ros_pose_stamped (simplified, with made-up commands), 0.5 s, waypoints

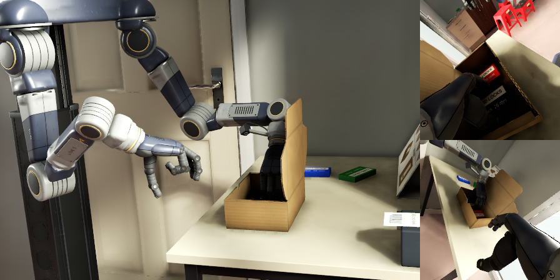R 421 -142 147, 14 22 -97, 55 79 26, 76, tips 15 1 124, 24 93 125, 6 92 125, -10 40 67, -22 39 60. L 508 156 21, 0 0 -100, -21 98 0, 53, tips 15 -11 125, 21 -79 125, 4 -79 125, -12 -79 122, -27 -75 109. Base. Camera 1125 -1115 498, -52 83 -21, 85 51 -7
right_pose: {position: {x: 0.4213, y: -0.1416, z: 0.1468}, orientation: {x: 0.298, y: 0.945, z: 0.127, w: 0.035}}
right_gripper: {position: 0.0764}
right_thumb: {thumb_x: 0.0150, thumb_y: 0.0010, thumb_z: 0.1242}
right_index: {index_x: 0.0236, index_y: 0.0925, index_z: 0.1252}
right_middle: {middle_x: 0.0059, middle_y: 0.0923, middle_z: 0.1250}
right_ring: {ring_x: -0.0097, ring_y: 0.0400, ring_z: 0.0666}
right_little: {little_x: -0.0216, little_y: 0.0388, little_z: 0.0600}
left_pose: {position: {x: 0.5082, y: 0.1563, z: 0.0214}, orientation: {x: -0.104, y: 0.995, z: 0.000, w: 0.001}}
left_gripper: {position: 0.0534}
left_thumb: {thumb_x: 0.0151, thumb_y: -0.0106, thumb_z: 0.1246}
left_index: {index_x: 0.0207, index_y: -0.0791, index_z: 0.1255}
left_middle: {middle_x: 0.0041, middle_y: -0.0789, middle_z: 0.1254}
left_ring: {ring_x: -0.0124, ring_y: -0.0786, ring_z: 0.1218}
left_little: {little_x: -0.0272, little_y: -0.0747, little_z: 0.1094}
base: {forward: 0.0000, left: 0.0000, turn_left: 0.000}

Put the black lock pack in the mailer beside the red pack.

right_pose: {position: {x: 0.4213, y: -0.1413, z: 0.1470}, orientation: {x: 0.298, y: 0.945, z: 0.127, w: 0.035}}
right_gripper: {position: 0.0765}
right_thumb: {thumb_x: 0.0146, thumb_y: 0.0008, thumb_z: 0.1242}
right_index: {index_x: 0.0236, index_y: 0.0927, index_z: 0.1252}
right_middle: {middle_x: 0.0059, middle_y: 0.0921, middle_z: 0.1254}
right_ring: {ring_x: -0.0098, ring_y: 0.0400, ring_z: 0.0665}
right_little: {little_x: -0.0215, little_y: 0.0389, little_z: 0.0600}
left_pose: {position: {x: 0.5082, y: 0.1567, z: 0.0210}, orientation: {x: -0.104, y: 0.995, z: 0.000, w: 0.000}}
left_gripper: {position: 0.0773}
left_thumb: {thumb_x: 0.0151, thumb_y: 0.0003, thumb_z: 0.1246}
left_index: {index_x: 0.0207, index_y: -0.0928, index_z: 0.1254}
left_middle: {middle_x: 0.0041, middle_y: -0.0926, middle_z: 0.1254}
left_ring: {ring_x: -0.0124, ring_y: -0.0934, ring_z: 0.1218}
left_little: {little_x: -0.0273, little_y: -0.0918, little_z: 0.1081}
base: {forward: 0.0000, left: -0.0001, turn_left: 0.000}
